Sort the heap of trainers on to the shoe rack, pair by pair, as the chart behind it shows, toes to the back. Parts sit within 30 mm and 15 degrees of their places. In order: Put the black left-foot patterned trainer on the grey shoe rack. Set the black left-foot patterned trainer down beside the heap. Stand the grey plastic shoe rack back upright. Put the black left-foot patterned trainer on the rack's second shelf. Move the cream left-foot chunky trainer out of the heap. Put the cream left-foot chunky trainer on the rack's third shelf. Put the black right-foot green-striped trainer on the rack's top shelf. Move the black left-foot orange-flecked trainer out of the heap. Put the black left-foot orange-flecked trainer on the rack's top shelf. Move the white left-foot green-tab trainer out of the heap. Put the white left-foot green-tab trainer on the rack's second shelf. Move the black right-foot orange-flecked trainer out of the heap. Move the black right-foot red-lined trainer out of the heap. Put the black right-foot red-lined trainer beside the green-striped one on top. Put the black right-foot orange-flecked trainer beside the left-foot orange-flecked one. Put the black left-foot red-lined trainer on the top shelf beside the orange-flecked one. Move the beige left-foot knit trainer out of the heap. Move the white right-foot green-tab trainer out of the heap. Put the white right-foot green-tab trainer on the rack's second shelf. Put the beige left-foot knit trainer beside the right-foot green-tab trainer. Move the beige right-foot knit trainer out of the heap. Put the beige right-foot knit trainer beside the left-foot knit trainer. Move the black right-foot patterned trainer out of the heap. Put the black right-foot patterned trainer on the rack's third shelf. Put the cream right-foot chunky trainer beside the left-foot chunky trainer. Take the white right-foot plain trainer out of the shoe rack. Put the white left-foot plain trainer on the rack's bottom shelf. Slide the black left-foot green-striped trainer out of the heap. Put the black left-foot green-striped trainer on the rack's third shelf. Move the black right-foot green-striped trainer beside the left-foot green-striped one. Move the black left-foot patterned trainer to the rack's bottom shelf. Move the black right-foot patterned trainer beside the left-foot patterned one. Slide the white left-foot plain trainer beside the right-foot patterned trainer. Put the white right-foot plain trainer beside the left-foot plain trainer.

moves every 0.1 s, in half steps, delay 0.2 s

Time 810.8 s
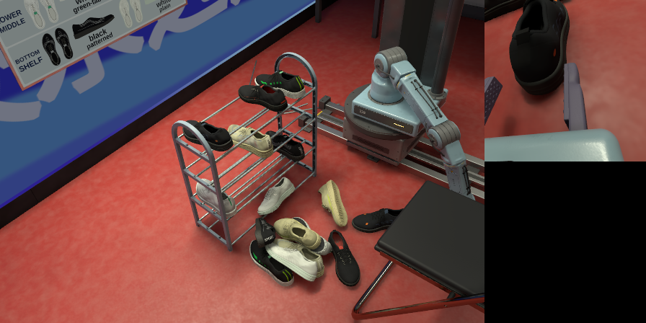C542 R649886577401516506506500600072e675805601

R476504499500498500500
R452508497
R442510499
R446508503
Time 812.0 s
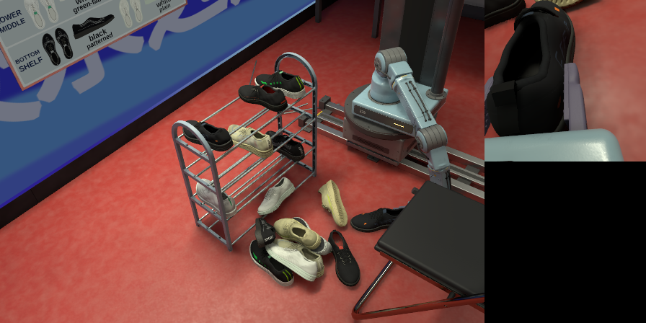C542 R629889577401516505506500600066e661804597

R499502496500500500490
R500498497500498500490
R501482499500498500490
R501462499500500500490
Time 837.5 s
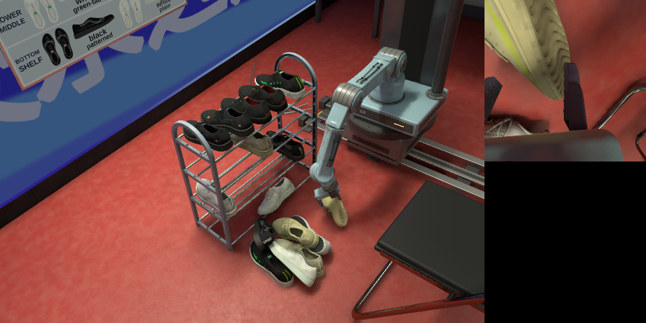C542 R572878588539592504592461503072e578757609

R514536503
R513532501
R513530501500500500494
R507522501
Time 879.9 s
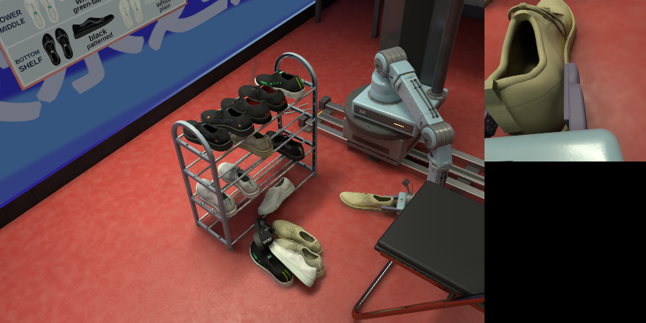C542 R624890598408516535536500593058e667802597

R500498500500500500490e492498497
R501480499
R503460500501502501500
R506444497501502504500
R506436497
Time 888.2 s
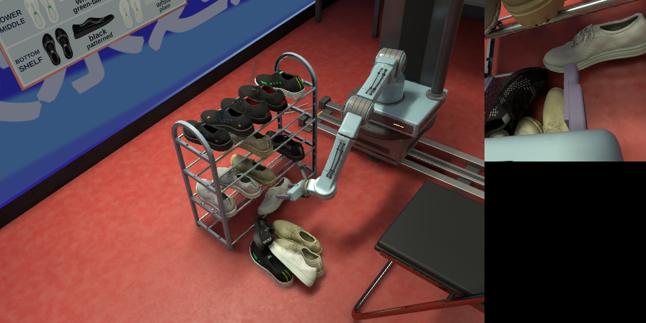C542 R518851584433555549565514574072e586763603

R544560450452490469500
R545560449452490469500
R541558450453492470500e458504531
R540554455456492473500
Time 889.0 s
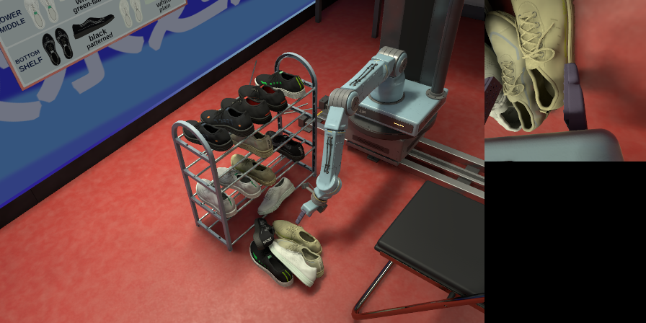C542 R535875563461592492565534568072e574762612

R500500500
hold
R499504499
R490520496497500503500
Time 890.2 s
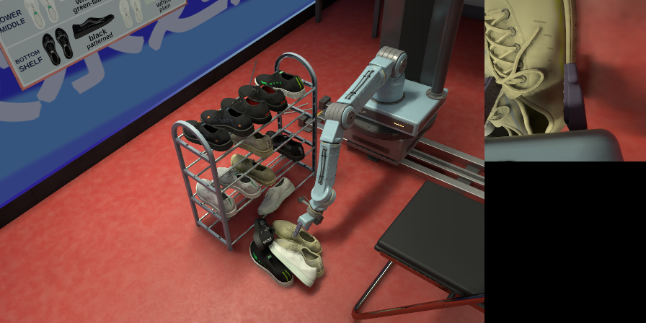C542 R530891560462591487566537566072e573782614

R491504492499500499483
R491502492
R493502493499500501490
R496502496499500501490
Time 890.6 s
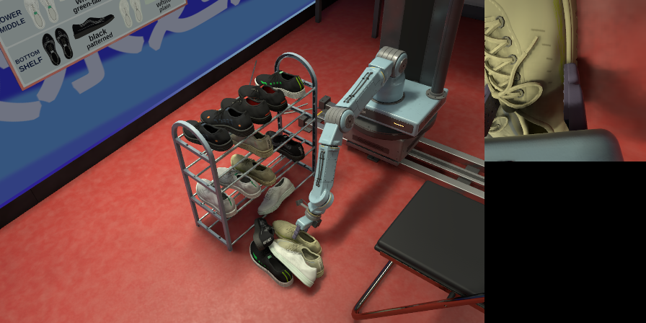C542 R528892559462592487566537566063e572786615

R499498499500500500490
R501482501503500497490
R506464506507500493490
R510448513513500487500
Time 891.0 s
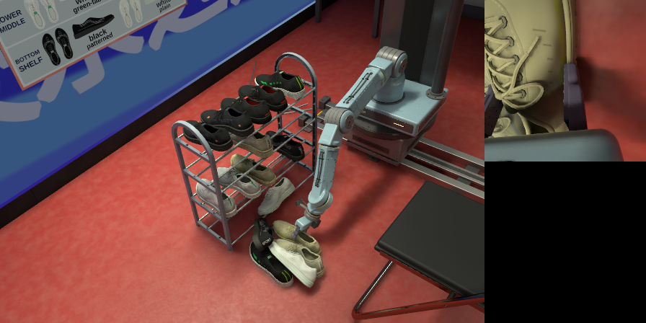C542 R528891559463592488566535566060e572785615

R516446518520500480500
R518444521524500476500
R520446523524500476500
R518450518520500480500
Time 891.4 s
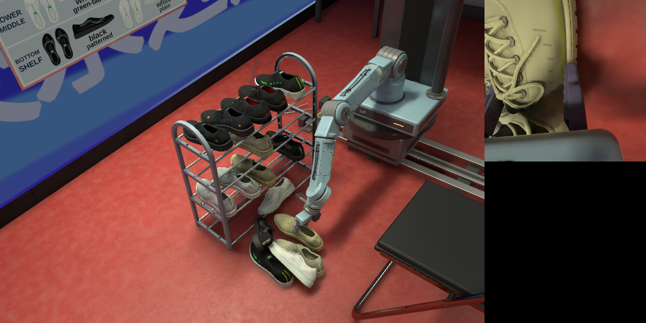C542 R531880562476597500570517569060e568777618

R514458514517500483500
R509474508510500490500
hold
hold
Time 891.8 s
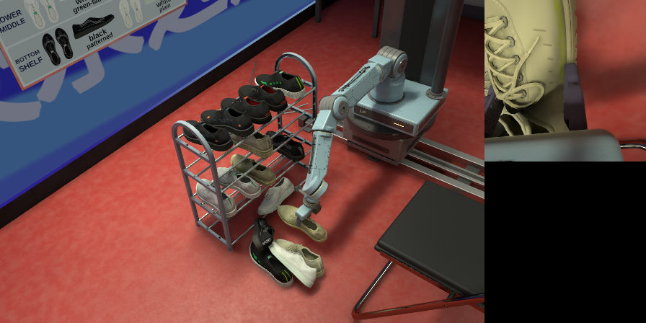C542 R534872565488599512571500571060e567772618

hold
hold
hold
R497500500
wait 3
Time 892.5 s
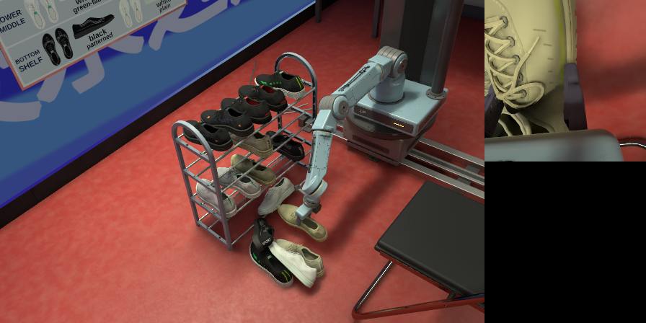C542 R534872565488599512571500570060e567773618

R513500501501490504500
R527502501501478510500e504472493
R541504501499464516500
R552506501494456517500
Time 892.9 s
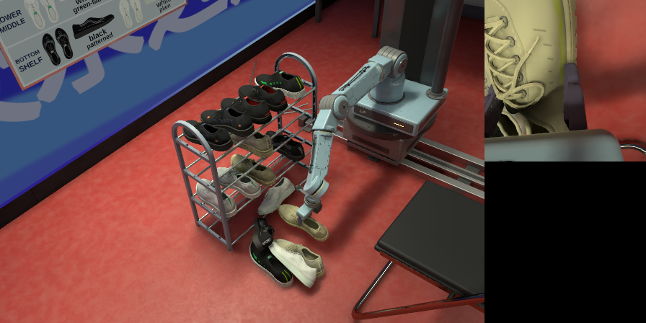C542 R536873566484598512565502576060e567770618

R561508501487450513500
R561510501483448509500e516454490
R554508500482454504500e516464490
R545506500482460499500
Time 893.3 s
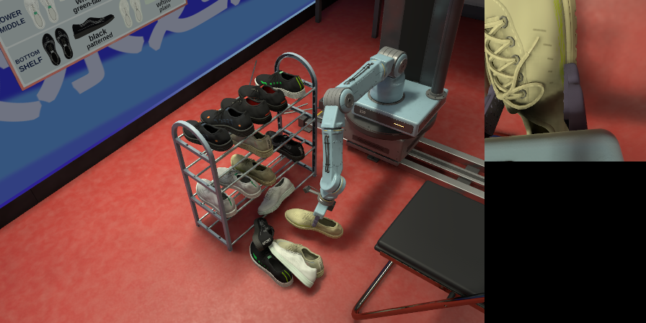C542 R548875566472596495533514593060e571759615

R540504500483464497500
R537506500484468496500
R534506500486472494500e463510531
R531510500486474494500e442524552
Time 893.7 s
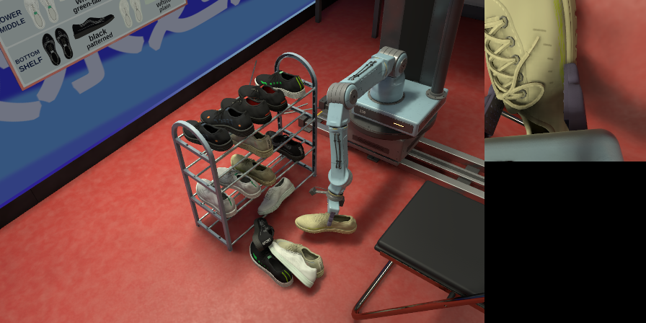C542 R558876565478594476506526596059e573755614

R520528497489482497500
R508550497493492499500
R503554497
R499540499
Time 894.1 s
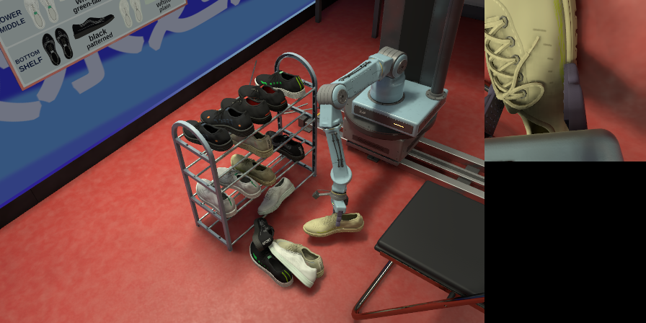C542 R562883565484593467494533594059e564764621

R499530499
R499528501500498500512
R500520500
hold
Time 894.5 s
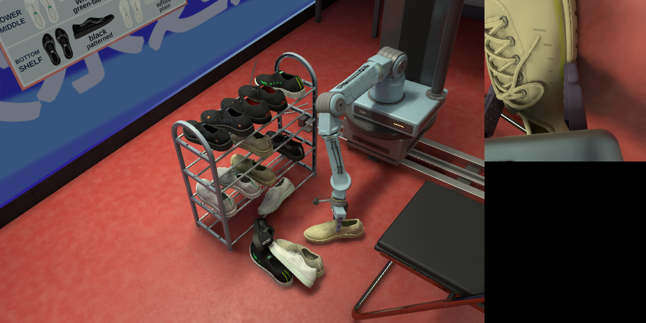C542 R562891565484593466494533594061e564772621

hold
hold
R500502503
R499502507
hold
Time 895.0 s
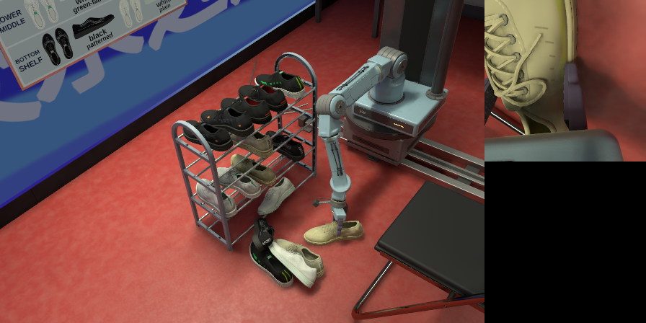C542 R562892565484593466494533594072e564773621

hold
hold
hold
R518484507
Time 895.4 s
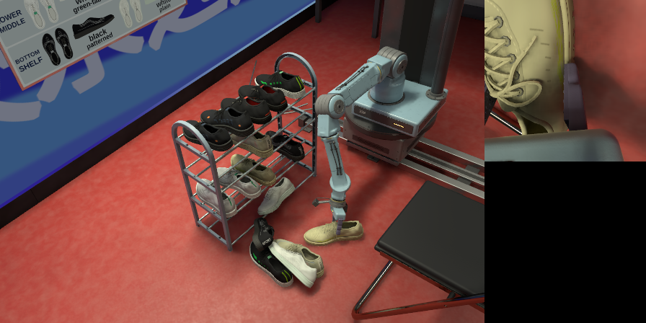C542 R562892566484593466494533594072e564773622

R540468514
R555452518
R564448521
R565444520500500503500
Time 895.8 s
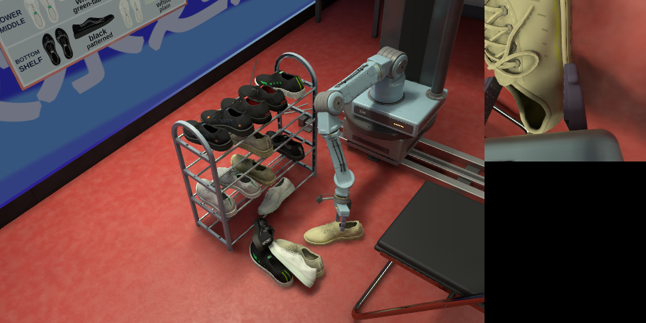C542 R570886569484593466494533594072e562767623

R567450518501502507500
R555470507506506525500
R541494496509508545500
R528506491510508558500
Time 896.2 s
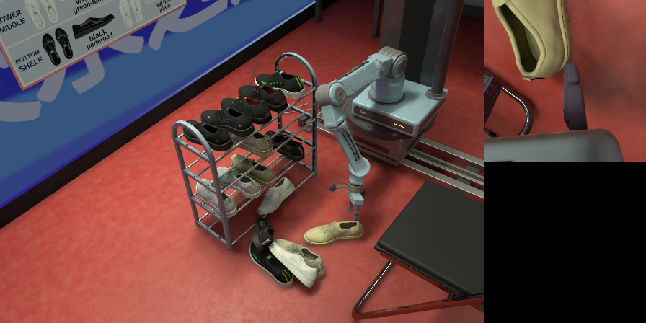C542 R583876572476591468493532595072e567759618

R517506491511510562500
R511504491511512562500
R508504494511512562500
R507504493511510565500
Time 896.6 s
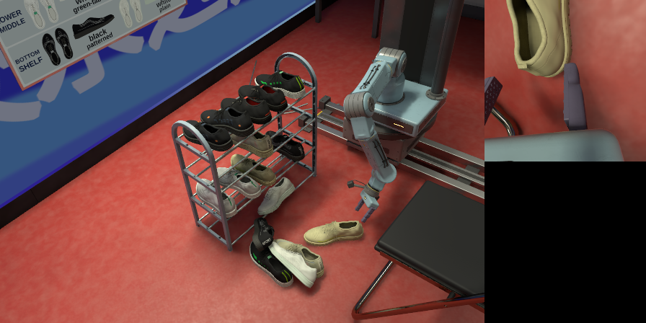C542 R588877570438575478489520597072e595763598

R506502492510510564500e630576463
R506502492511510562500e617586479
R503504492511510559500
R504506490509508548500
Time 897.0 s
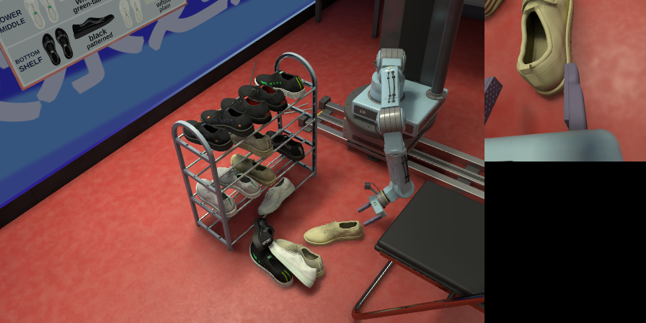C542 R589877569409540489491507599072e622778590

R506504492506506534500
R503502494504502518500
R500500497501500507500
hold
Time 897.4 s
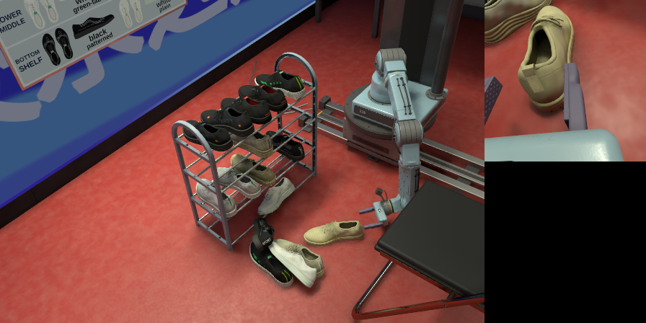C542 R590878567401516495495500600072e636791590

hold
R482516499
R463530497
R455534497
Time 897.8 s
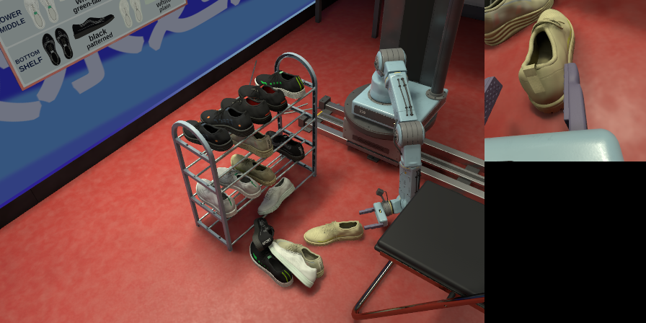C542 R588879567401515494494500600072e636792591

R456532496
R460530497
R466524497
R470520499
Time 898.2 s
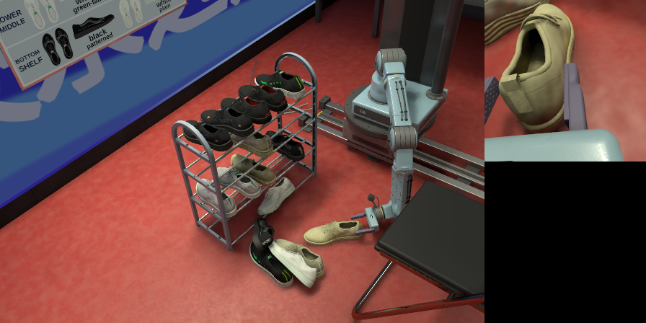C542 R579886567401515495495500600072e630800593

R473518499499498499493
R483512494
R494506492500500500481
R500504492
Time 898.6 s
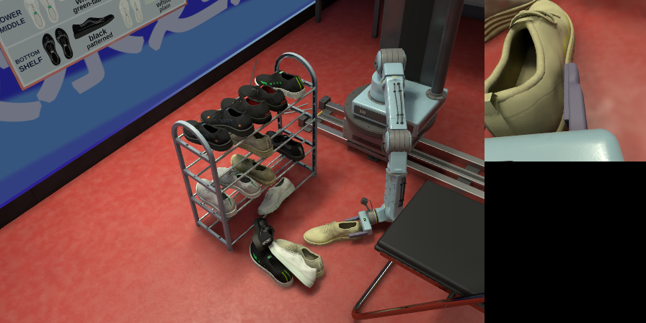C542 R574889566402516494494501600066e627804595

R500504492501500501490
R501504499501500501490
R501502501501500501490
R501484501501500504490e497488497
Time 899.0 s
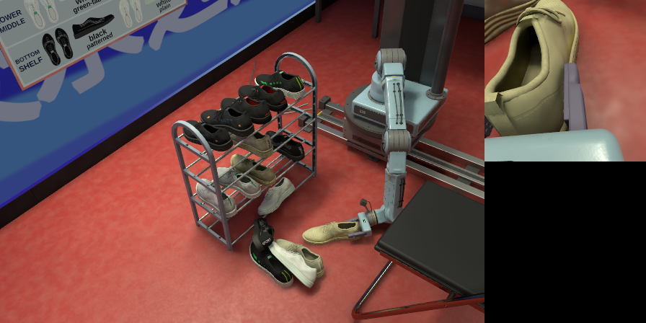C542 R574889564402517494494501600062e627804595

R501464501501500504490
R503440497500500506500
R506434500
R506438500499500504500
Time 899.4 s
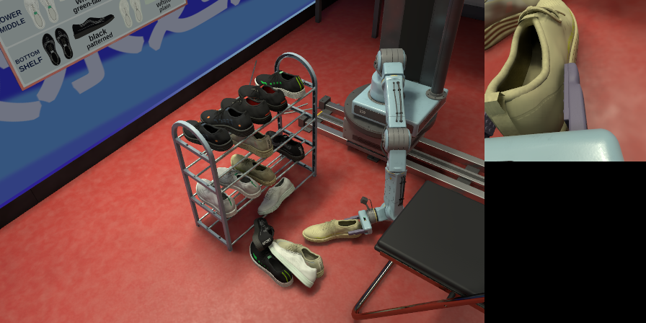C542 R574883564401515494494500600059e627797593

R504448501497502506500
R503470500
R500490500500500503500
hold
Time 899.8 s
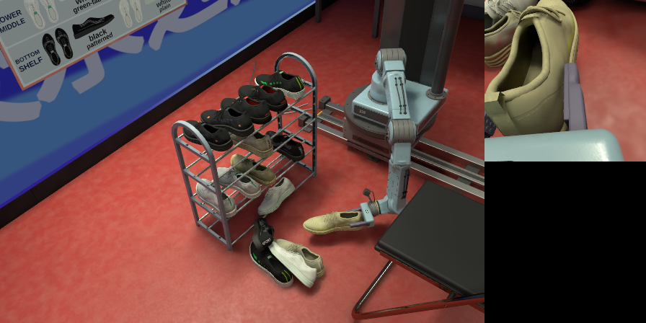C542 R575872564401513494494501600059e628787590

R500500500
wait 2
R496476510499512501500
R490452521499524501500e477456497
R475424528499540501500e463438497
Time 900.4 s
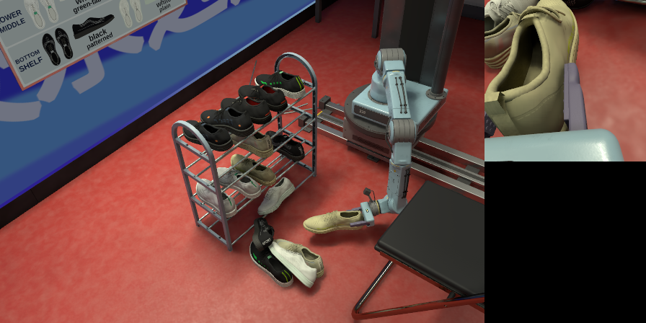C542 R575872565401513495495500600059e628786590

R460410537500550500500
R448400541497556500500
R441400543497556500500
R439406544499556499500
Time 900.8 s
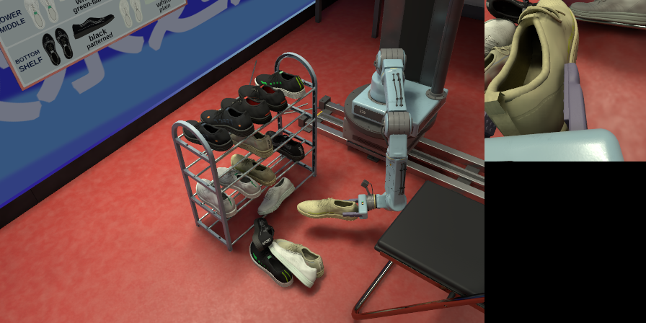C542 R569855572404513526526500597059e619771590

R439414544499552499500
R451436538500540500500e453466516
R463456528500528503500e463480514
R480478517501516501500e479490510
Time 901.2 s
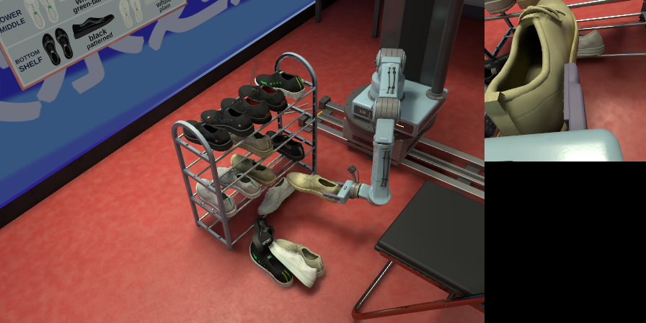C542 R556836581422515561561501579059e607759593

Re494498503
hold
hold
R486498517499498501500
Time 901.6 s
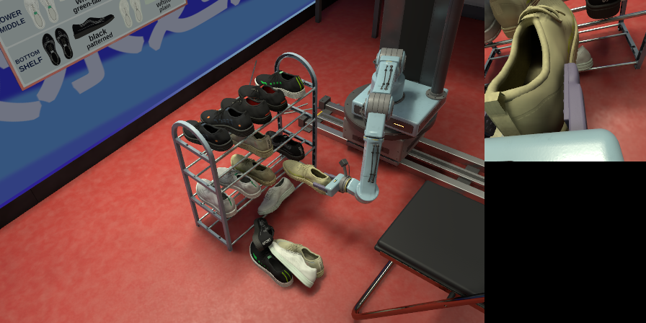C542 R552832584429515568569501572059e605758595

R469498537
R452500551
R444502557501500501500
R438500562
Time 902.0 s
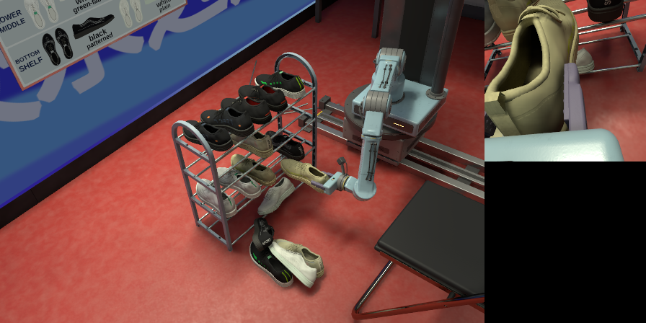C542 R548832589428516567568501573059e600755597

R438500562e448486530
R436500561
R436500561
R439500561
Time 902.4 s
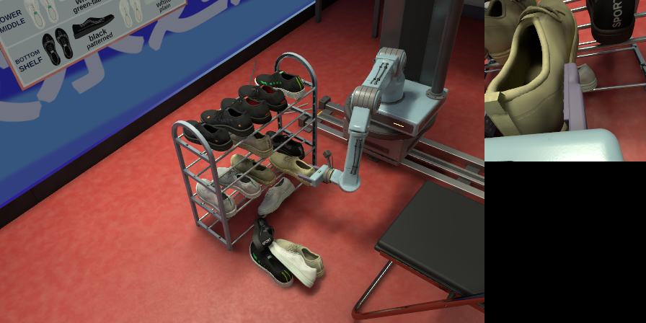C542 R536833601428515567568501573059e592753601

R439500561
R439500561e455494534
R441500560e453498535
R449502551
